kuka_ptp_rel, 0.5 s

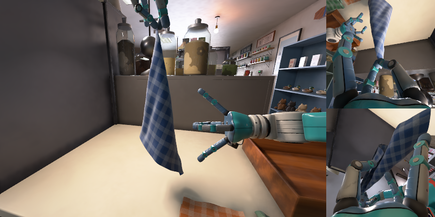R joints 64 35 -78 69 0 46 -7, 513 13 186, -4 100 -7, -96 -2 27, 28, tips 0 -21 123, 90 0 114, 0 21 123, -96 0 109. L joints 150 49 -129 98 -46 51 173, 488 124 438, 41 -12 -90, -44 84 -31, 0, tips 0 -1 122, 75 0 122, 0 -8 126, -83 0 119. Torso joints 527. Base. Head 14 14. Camera 167 23 321, 94 24 -25, 25 -97 0

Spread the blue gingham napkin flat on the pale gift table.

R: PTP_REL {A1 4.68, A2 -0.47, A3 -3.75, A4 -1.88, A5 -1.97, A6 2.31, A7 4.49}
R: GRIP(79.1)
R: SET_thumb({thumb_x 0.0, thumb_y -25.9, thumb_z 0.2})
R: SET_middle({middle_x 0.0, middle_y 27.1, middle_z 0.1})
L: PTP_REL {A1 2.46, A2 -0.31, A3 -1.98, A4 2.10, A5 1.64, A6 -1.38, A7 0.01}
